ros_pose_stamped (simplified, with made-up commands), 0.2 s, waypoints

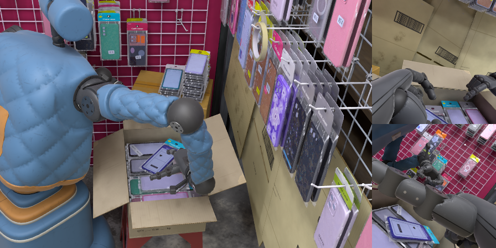R 348 -391 645, 26 51 -82, 37 73 58, 43, tips 125 10 37, 28 100 125, 6 41 65, -13 37 60. L 376 -175 716, -38 -71 -59, -85 52 -7, 19, tips 17 -22 107, 26 -71 109, 6 -44 75, -13 -40 67. Camera -500 -1155 1684, 61 52 -60, 68 -73 6
right_pose: {position: {x: 0.3483, y: -0.3907, z: 0.6453}, orientation: {x: 0.221, y: 0.927, z: 0.295, w: 0.071}}
right_gripper: {position: 0.0435}
right_thumb: {thumb_x: 0.1251, thumb_y: 0.0105, thumb_z: 0.0369}
right_index: {index_x: 0.0285, index_y: 0.1003, index_z: 0.1248}
right_middle: {middle_x: 0.0056, middle_y: 0.0405, middle_z: 0.0649}
right_ring: {ring_x: -0.0130, ring_y: 0.0371, ring_z: 0.0597}
left_pose: {position: {x: 0.3763, y: -0.1748, z: 0.7165}, orientation: {x: 0.424, y: -0.784, z: 0.250, w: 0.377}}
left_gripper: {position: 0.0194}
left_thumb: {thumb_x: 0.0174, thumb_y: -0.0215, thumb_z: 0.1073}
left_index: {index_x: 0.0262, index_y: -0.0710, index_z: 0.1092}
left_middle: {middle_x: 0.0056, middle_y: -0.0439, middle_z: 0.0747}
left_ring: {ring_x: -0.0131, ring_y: -0.0400, ring_z: 0.0669}

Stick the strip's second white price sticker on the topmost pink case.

right_pose: {position: {x: 0.3484, y: -0.3907, z: 0.6447}, orientation: {x: 0.221, y: 0.927, z: 0.295, w: 0.071}}
right_gripper: {position: 0.0433}
right_thumb: {thumb_x: 0.1249, thumb_y: 0.0101, thumb_z: 0.0373}
right_index: {index_x: 0.0289, index_y: 0.1007, index_z: 0.1247}
right_middle: {middle_x: 0.0056, middle_y: 0.0406, middle_z: 0.0650}
right_ring: {ring_x: -0.0126, ring_y: 0.0370, ring_z: 0.0595}
left_pose: {position: {x: 0.3776, y: -0.1743, z: 0.7118}, orientation: {x: 0.395, y: -0.814, z: 0.237, w: 0.355}}
left_gripper: {position: 0.0121}
left_thumb: {thumb_x: 0.0174, thumb_y: -0.0265, thumb_z: 0.1073}
left_index: {index_x: 0.0262, index_y: -0.0661, index_z: 0.1092}
left_middle: {middle_x: 0.0056, middle_y: -0.0438, middle_z: 0.0747}
left_ring: {ring_x: -0.0131, ring_y: -0.0400, ring_z: 0.0670}
